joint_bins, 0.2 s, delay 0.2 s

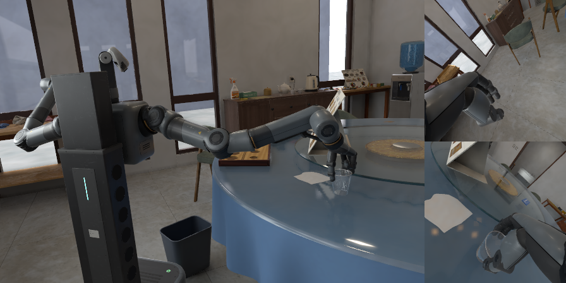R joints -29 66 78 49 64 -79 -37, 68 -891 826, 0 0 -100, 77 -64 0, 55, tips 17 10 124, 27 81 125, 6 83 125, -13 40 63. L joints -18 68 60 118 80 -99 10, 376 554 1000, -1 0 -100, -99 -11 1, 22, tips 17 -28 123, 25 -66 125, 6 -66 124, -13 -40 67. Torso joints 484. Base. Camera -1019 -832 1212, 91 34 -23, 33 -94 -7

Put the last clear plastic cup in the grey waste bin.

127 128 130 130 128 126 130 106 128 128 128 128 128 128 128 128 128 128 128 128 128 128 128 128 128 128 128 60 128 128 128 128 128 128 128 128 128 128 128 128 128 128 128 128
